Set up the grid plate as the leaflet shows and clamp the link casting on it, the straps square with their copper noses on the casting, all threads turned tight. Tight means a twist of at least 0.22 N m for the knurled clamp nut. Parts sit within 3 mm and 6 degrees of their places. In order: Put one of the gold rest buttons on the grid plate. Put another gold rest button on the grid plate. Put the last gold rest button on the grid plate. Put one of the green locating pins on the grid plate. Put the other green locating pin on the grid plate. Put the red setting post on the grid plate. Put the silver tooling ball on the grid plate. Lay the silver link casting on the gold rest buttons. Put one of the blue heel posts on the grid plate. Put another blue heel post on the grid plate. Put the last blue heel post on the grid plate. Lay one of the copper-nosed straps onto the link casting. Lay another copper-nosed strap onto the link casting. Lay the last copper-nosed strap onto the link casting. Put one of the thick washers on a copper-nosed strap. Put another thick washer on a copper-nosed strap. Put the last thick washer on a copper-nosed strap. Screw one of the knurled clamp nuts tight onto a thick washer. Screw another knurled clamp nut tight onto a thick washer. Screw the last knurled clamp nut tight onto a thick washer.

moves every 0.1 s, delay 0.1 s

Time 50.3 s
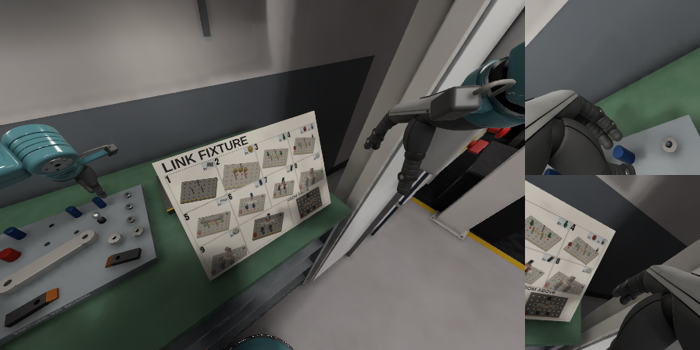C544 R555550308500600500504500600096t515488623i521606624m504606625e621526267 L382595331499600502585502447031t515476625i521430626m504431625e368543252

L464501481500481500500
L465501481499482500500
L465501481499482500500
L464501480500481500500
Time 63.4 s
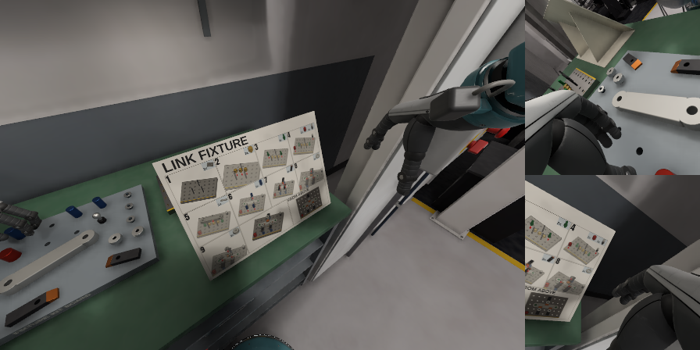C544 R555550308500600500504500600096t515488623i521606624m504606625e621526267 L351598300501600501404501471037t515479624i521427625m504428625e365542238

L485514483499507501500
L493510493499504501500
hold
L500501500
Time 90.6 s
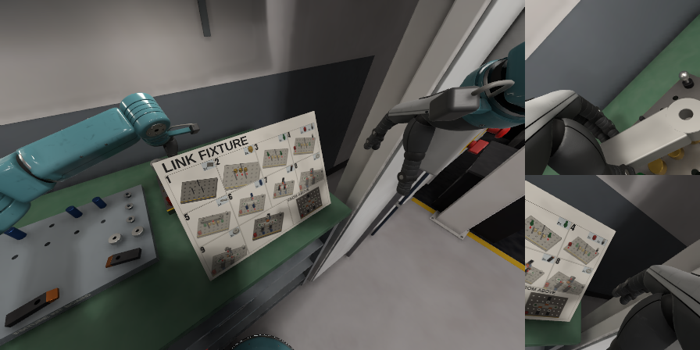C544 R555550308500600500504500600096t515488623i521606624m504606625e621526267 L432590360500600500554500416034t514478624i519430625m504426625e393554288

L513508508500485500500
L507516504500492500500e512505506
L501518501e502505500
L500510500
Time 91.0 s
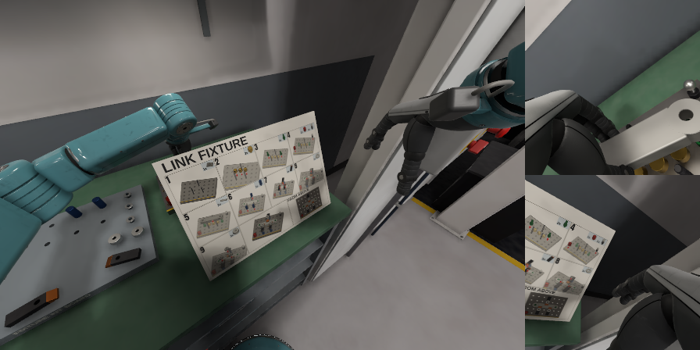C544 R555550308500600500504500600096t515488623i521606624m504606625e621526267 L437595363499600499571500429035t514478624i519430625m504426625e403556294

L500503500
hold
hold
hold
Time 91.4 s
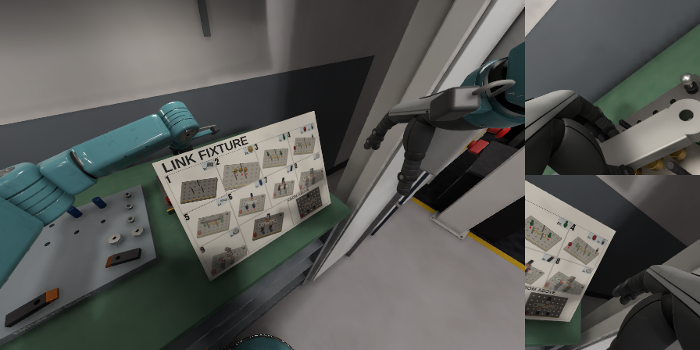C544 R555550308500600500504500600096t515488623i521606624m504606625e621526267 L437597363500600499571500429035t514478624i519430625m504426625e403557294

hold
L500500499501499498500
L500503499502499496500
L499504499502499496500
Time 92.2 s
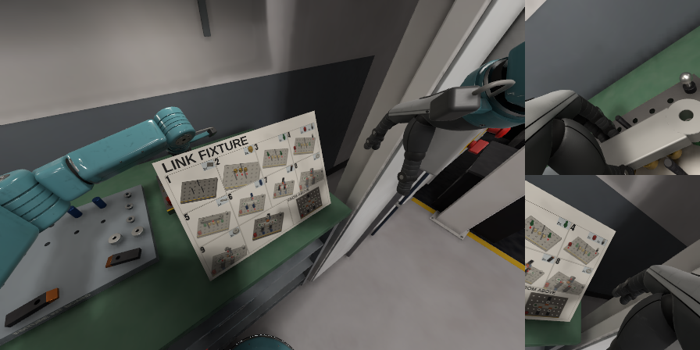C544 R555550308500600500504500600096t515488623i521606624m504606625e621526267 L437601363506600502572498430035t514478624i520430625m504426625e401559292

hold
L500499500
hold
hold
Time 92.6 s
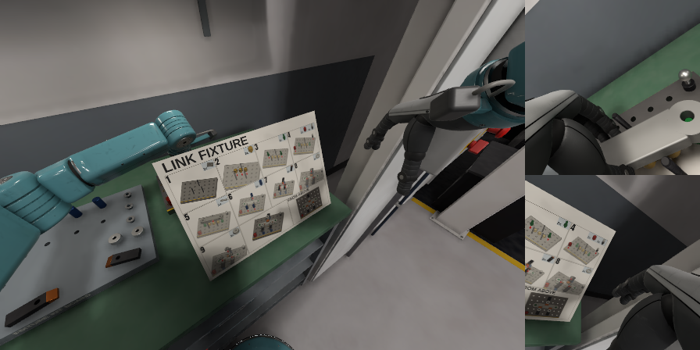C544 R555550308500600500504500600096t515488623i521606624m504606625e621526267 L437601363505600502572498430034t514478624i522431626m504426625e401559292

L500501499501500499500
L500503499502500498500
L500504499
L500505499501500499500
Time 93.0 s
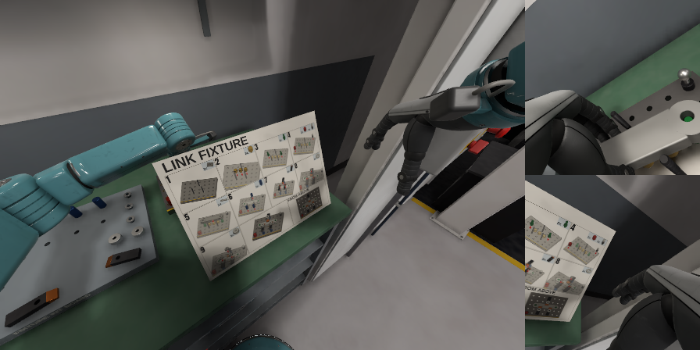C544 R555550308500600500504500600096t515488623i521606624m504606625e621526267 L437603363507600504572498430034t514478624i522431626m504426625e400560291

L500508499501500499500
L500510500
L500506500
L500501500t505466488
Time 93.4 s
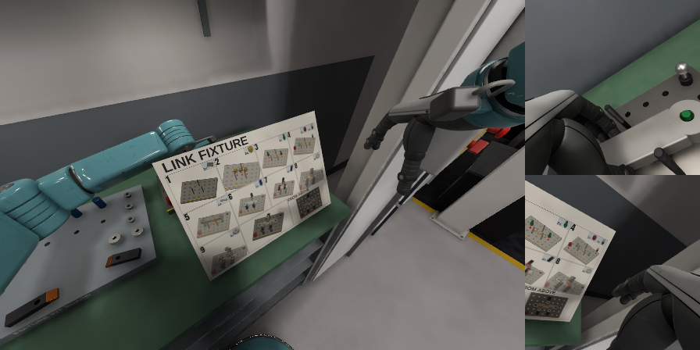C544 R555550308500600500504500600096t515488623i521606624m504606625e621526267 L437606363508600505572498430034t514478624i522431626m504426625e400562290

hold
hold
L500501500t502482496i499512497m500506499
Lt499500500i500501500m500501500
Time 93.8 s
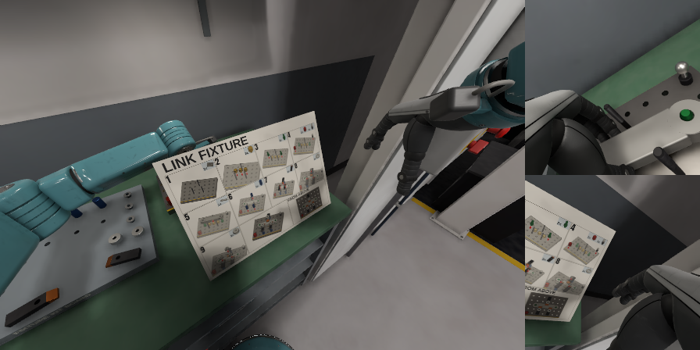C544 R555550308500600500504500600096t515488623i521606624m504606625e621526267 L437606363508600505572498430035t515478624i522430626m504426625e400562290

Lt500501500i500499500m500499500
Lt500501500i500498500m500498500
Lt500501500i500498500m500497500
Lt500502500i500497500m500497500
Lt500508500i500491500m500493500
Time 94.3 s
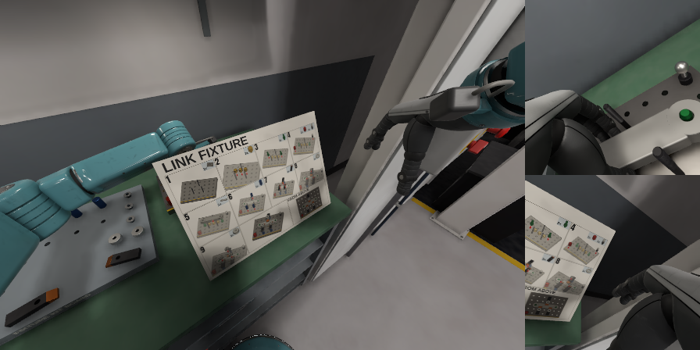C544 R555550308500600500504500600096t515488623i521606624m504606625e621526267 L437607363508600505572498430041t514481624i522427626m504423625e400562290

Lt501506500i500493500m500495500
Lt501504500m500498500
Lm500502500
L500493500
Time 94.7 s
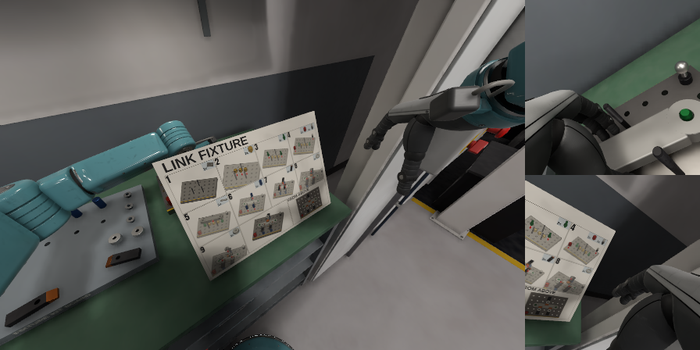C544 R555550308500600500504500600096t515488623i521606624m504606625e621526267 L437607363508600505572498430052t515487624i522421626m504419625e400562290

L500480500
L499466499t500499500
L497456498500501500500e495478503
L487460493500506501500
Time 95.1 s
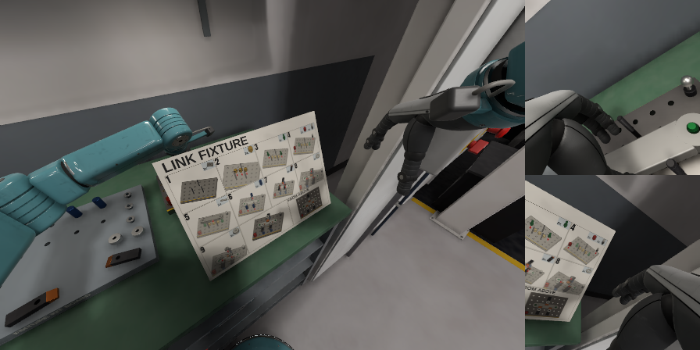C544 R555550308500600500504500600096t515488623i521606624m504606625e621526267 L437594362508600505571498430051t515486624i522421626m504420625e399557291

L472475485499513501500
L461491479499517501500
L457499476499518501500
L458502476499518501500
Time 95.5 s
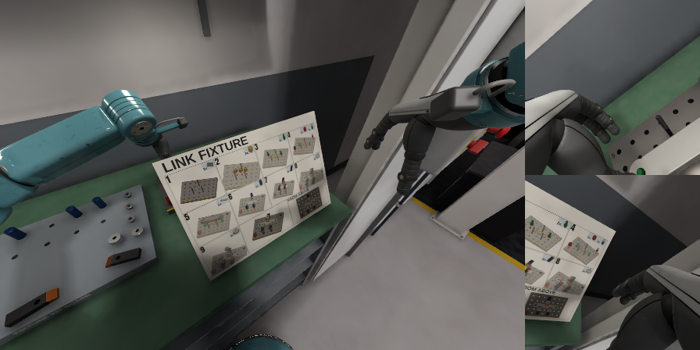C544 R555550308500600500504500600096t515488623i521606624m504606625e622526267 L422588354507600503554499416051t515486624i522420626m504420625e384553279

L458503477499518501500
L458504477500519501500
L458505477500519500500
L458505477500518500500
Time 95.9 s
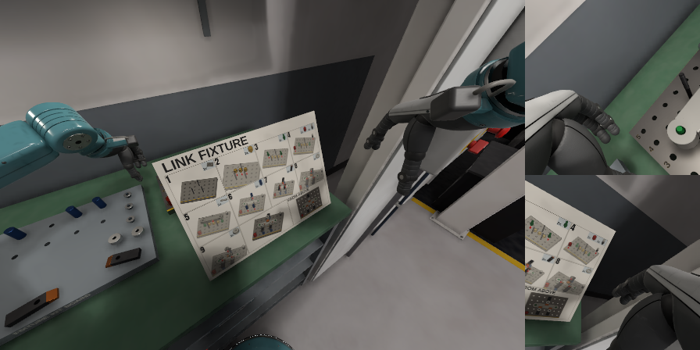C544 R555550308500600500504500600096t515488623i521606624m504606625e621526267 L404589344506600501529499404051t515486624i522420626m504420625e370549258

L458504477500518501500
L458504477500518501500
L458504477500518501500
L458505477500519501500
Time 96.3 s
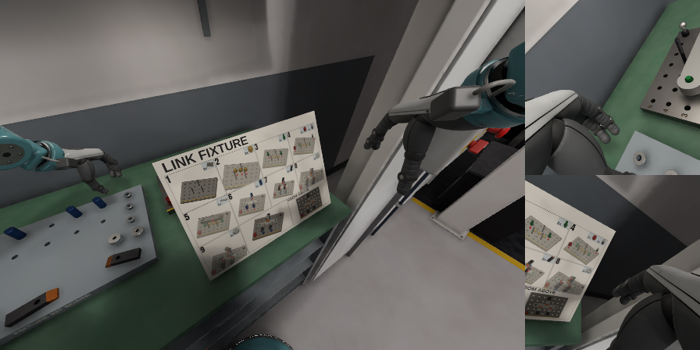C544 R555550308500600500504500600096t515488623i521606624m504606625e621526267 L387591335505600500503499400051t515486624i522420626m504420625e365542241

L458505477500519501500
L458505477500518501500
L458504477500518502500
L458504476500519502500
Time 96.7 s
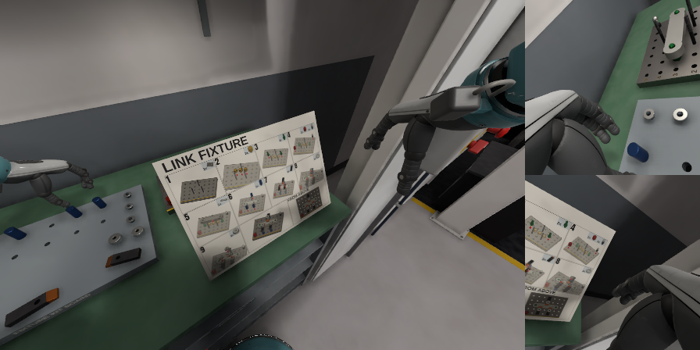C544 R555550308500600500504500600096t515488623i521606624m504606625e621526267 L371593326503600499480500402051t515486624i522420626m504420625e364538233

L458504476500519501500
L459505477501519501500
L459505477501519501500
L459506477500519501500
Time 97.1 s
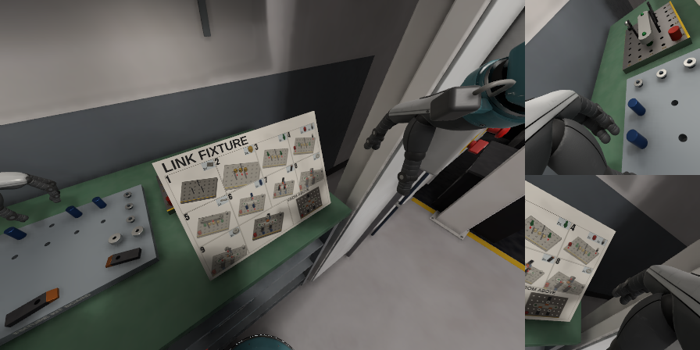C544 R555550308500600500504500600096t515488623i521606624m504606625e621526267 L351595315501600500451500413051t515486624i522420626m504420625e364538232

L459506478500519501500
L467510482500516501500
L480515488500510501500
L490514494
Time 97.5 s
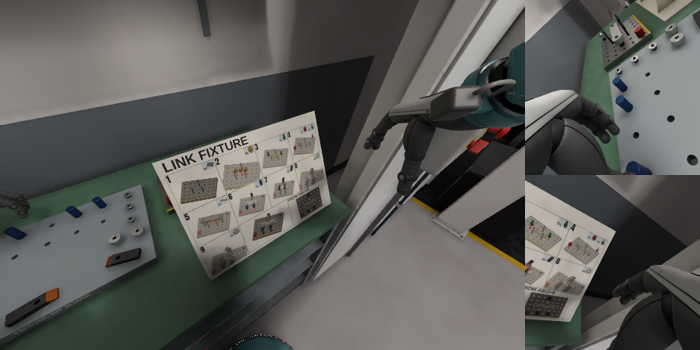C544 R555550308500600500504500600096t515488623i521606624m504606625e622526267 L337599308501600501433501425051t515486624i522420626m504420625e365543240

L496507498
hold
hold
L500500500500501500500
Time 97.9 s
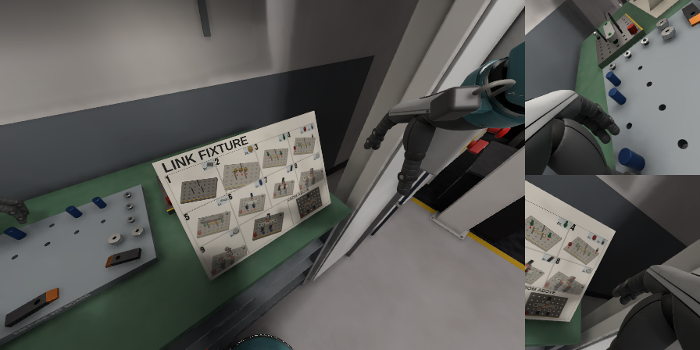C544 R555550308500600500504500600096t515488623i521606624m504606625e621526267 L336601307500600500433500426051t515486624i522420626m504420625e365544242

hold
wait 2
Lt500494500i500506500m500506500
Lt500489500i500511500m500511500
Lt500492499i499506499m501503499
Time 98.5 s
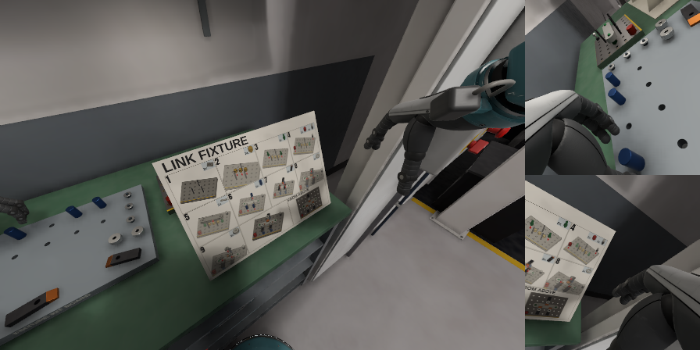C544 R555550308500600500504500600096t515488623i521606624m504606625e621526267 L336601307500600500432500426049t515485624i522422626m504422625e365544242

Lt500499500i500502500m500501500
Lt500498500i500503500m500503500
Lt501493499i500506499m500504500
Lt502479495i499515496m500508498
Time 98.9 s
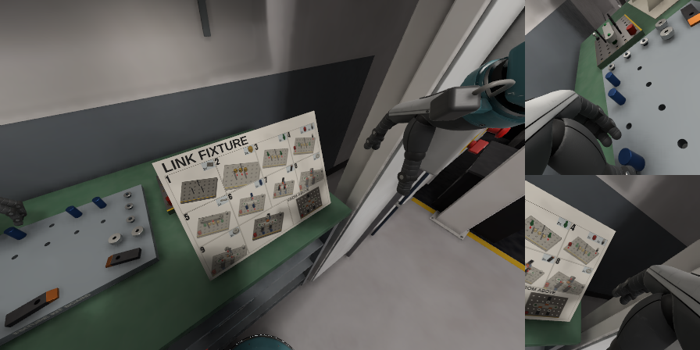C544 R555550308500600500504500600096t515488623i521606624m504606625e621526267 L336601307500600500432500426036t515479624i521429626m504427625e365544242

Lt500498500i500501500m500502500
L500504500t500494499i500504500m500503500
L500512501t499509502i500493502m500499501
L501517501i500496501
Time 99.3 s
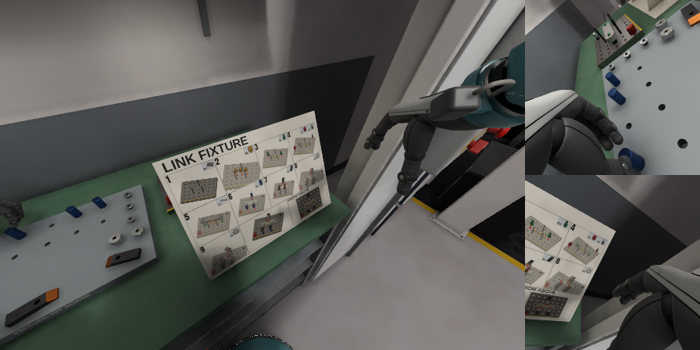C544 R555550308500600500504500600096t515488623i521606624m504606625e621526267 L336602307500600500432500426018t516468623i521437625m504433625e365544243

L501517501500500501500
L500513500t500503501m500499500
L500506500
hold
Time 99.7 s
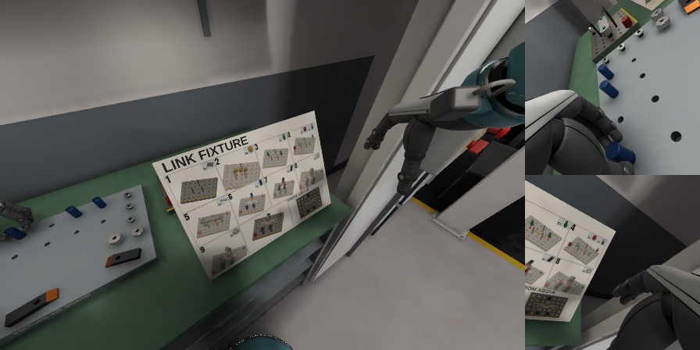C544 R555550308500600500504500600096t515488623i521606624m504606625e621526267 L336608307500600500432500426027t515474624i521432625m504432625e365546243

hold
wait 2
Lt500496500i500503500m500503500
Lt500494500i500505500m500505500
Li500506500
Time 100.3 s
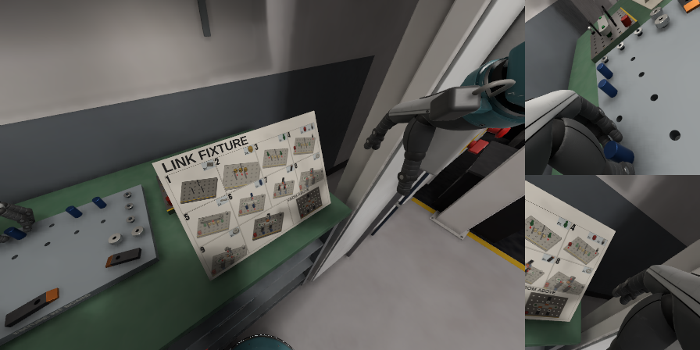C544 R555550308500600500504500600096t515488623i521606624m504606625e621526267 L336608307500600500432500426025t515473625i521433626m504433625e365546243

Lt500495500i500506500m500505500
Lt500495500i500506500m500505500
Lt500500499i500501500m500505500
Lt500501499m500505500
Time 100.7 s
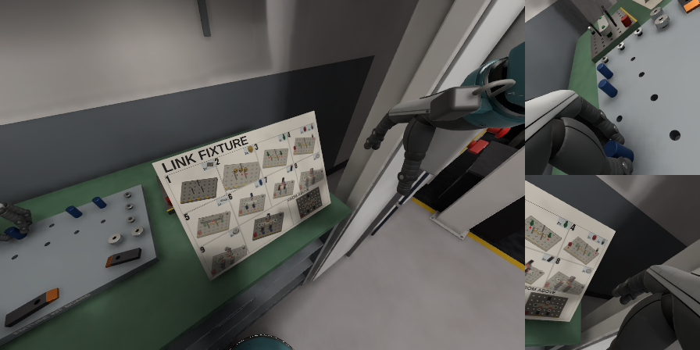C544 R555550308500600500504500600096t515488623i521606624m504606625e621526267 L336608307500600500432500426016t515469625i521439626m504439625e365546243

Lm500505500
Lt500494499i500505499m500500499
Lt501489498i500508498m500500499
L500499500t500492499i500505499m500499499
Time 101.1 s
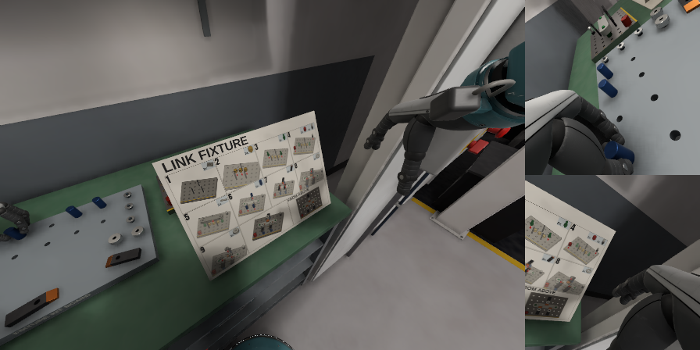C544 R555550308500600500504500600096t515488623i521606624m504606625e621526267 L336608307500600500432500426015t515470624i521439626m504442626e365546243

L500494500t501492498i500505498
L500487500t501492498i499506498m501502499
L500475500i499507498
L503466502
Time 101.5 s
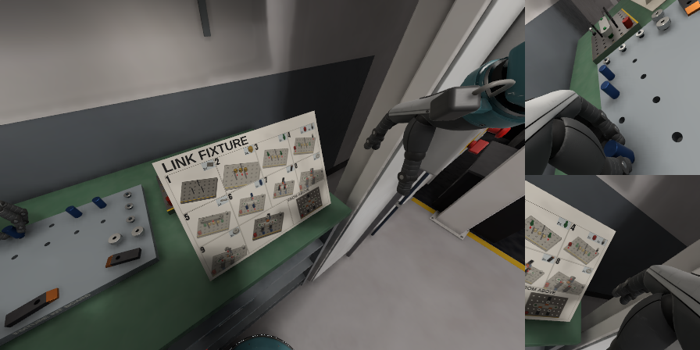C544 R555550308500600500504500600096t515488623i521606624m504606625e621526267 L336606307499600500432500426013t515468624i522439626m504441625e365545242

L513466511t501491498i500508498
L526473521500501500500t501490497i500509497
L536483529500503499500t501489497m500503499
L541491532500503499500i499509497
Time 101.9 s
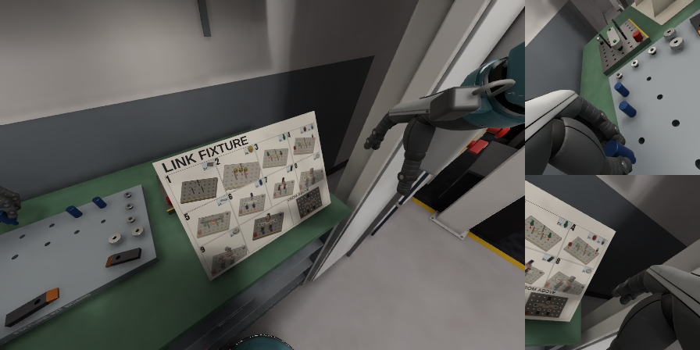C544 R555550308500600500504500600096t515488623i521606624m504606625e621526267 L341593312499600500432500427013t515468624i522440626m505441625e365542240

L543496534500503500500t502489497
L543498533500503500500e502502517
L545498532500503500500
L546497530501503500500
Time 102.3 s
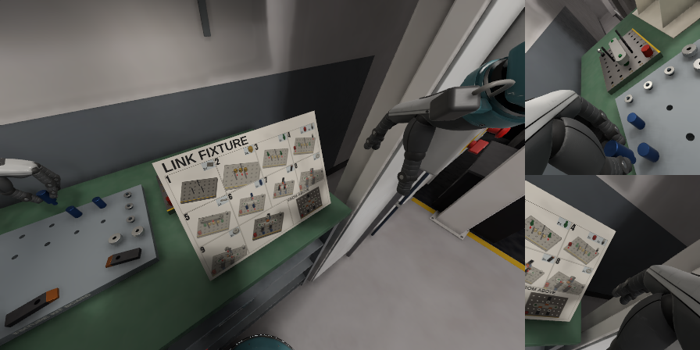C544 R555550308500600500504500600096t515488623i521606624m504606625e621526267 L359590325500600500429499430012t515468624i522440626m504441625e366543246

L548498527501503500500
L549498524500503499500
L550498520500503499500
L552498517500503500500
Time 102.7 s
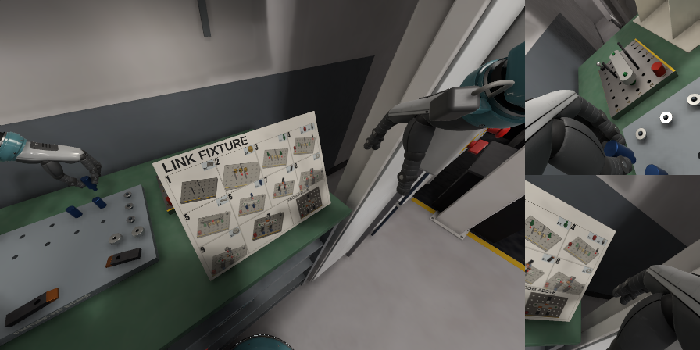C544 R555550308500600500504500600096t515488623i521606624m504606625e621526267 L380589337500600500426500433012t515468624i522440626m504441625e368545254

L553498514501503500500
L554498511501503500500
L554499507500503499500e507500516
L554498505500502499500
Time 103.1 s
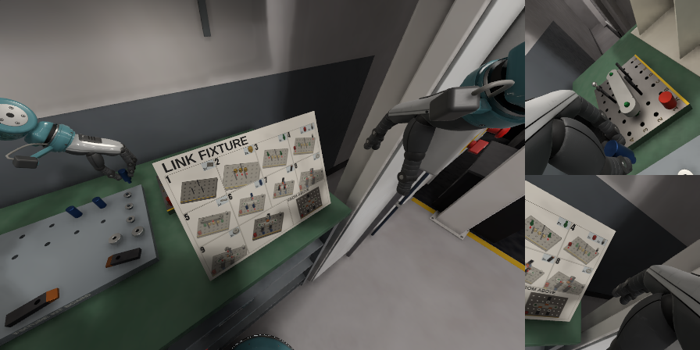C544 R555550308500600500504500600096t515488623i521606624m504606625e621526267 L402589343499600500423499436012t515468624i522440626m504441625e371547260

L554498503500502500500
L554499503500503500500
L555501503500503499500
L552505503500503499500
